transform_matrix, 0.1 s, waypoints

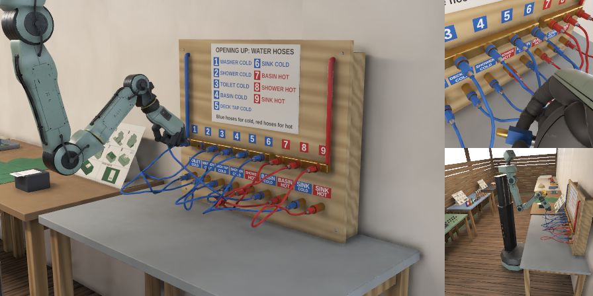R 519 214 293, 1 47 -88, 86 -46 -24, 3, tips 20 40 128, 24 70 131, 8 54 76, -13 52 67. Base. Camera 158 -1727 683, 27 94 -20, 96 -28 -1
matrix: 0.516 0.856 0.009 0.519 0.752 -0.458 0.475 0.214 0.411 -0.238 -0.880 0.293; gripper: 0.003; thumb: 0.020 0.040 0.128; index: 0.024 0.070 0.131; middle: 0.008 0.054 0.076; ring: -0.013 0.052 0.067
base: 0.000 0.000 0.000

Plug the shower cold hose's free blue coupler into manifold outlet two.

matrix: 0.681 0.721 0.129 0.545 0.593 -0.646 0.480 0.263 0.430 -0.250 -0.868 0.276; gripper: 0.000; thumb: 0.025 0.063 0.116; index: 0.030 0.046 0.115
base: 0.000 0.000 0.001
